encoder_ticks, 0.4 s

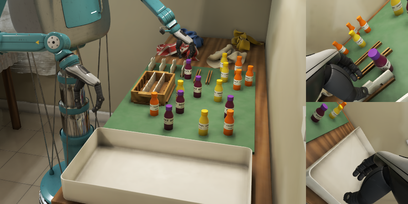R joints 14 47 -29 105 26 -58 11, 463 -327 1001, 9 -24 -97, 94 35 0, 42, tips 15 18 124, 21 75 126, 4 75 126. L joints -24 55 -7 98 16 -37 57, 322 486 903, 0 0 -100, -92 -39 0, 26, tips 15 -27 124, 21 -67 125, 4 -67 125. Torso joints 508. Base. Camera 1270 -1045 1560, -53 71 -46, 80 60 0
2211,2583,1722,3241,2343,1389,2172,42,15,18,124,21,75,126,4,75,126,1775,2677,1967,3160,2226,1625,2700,26,15,-27,124,21,-67,125,4,-67,125,508,0,0,2048

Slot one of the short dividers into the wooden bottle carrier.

2211,2583,1721,3241,2343,1390,2172,42,15,18,124,21,75,126,4,76,126,1788,2659,1958,3143,2208,1631,2696,20,15,-31,124,21,-63,125,4,-62,125,508,0,0,2048
